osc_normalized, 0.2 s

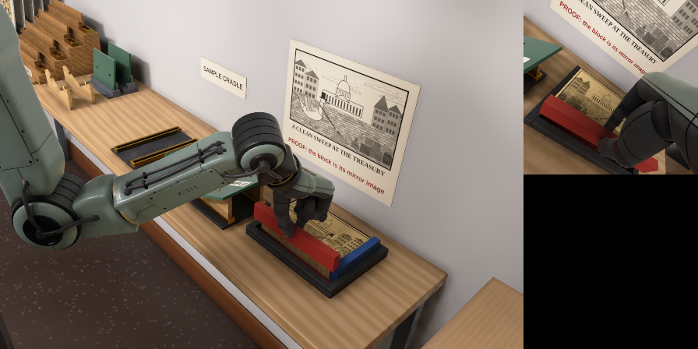R 327 -405 88, 0 0 -100, 87 -49 0, 3, tips 19 40 148, 22 70 150, 9 54 76, -14 52 68. Base. Camera -346 -540 646, 80 25 -55, 32 -95 5

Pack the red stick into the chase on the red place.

[0.003, -0.016, -0.077, 0.009, 0.011, -0.037, 1.00, 0.000, 0.000, 0.000, 0.000, 0.000, 0.000, 0.000, 0.000, 0.000, 0.000, 0.000, 0.000, 0.000, 0.000, 0.000]
